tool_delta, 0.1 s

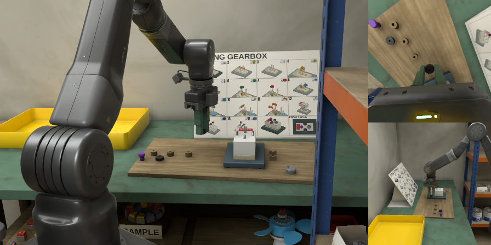R 37 382 1163, -1 100 0, 56 0 83, 23. Base. Camera 467, -1 30 96, 100 4 0

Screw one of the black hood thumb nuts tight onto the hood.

R465505487500499464494 B500500500
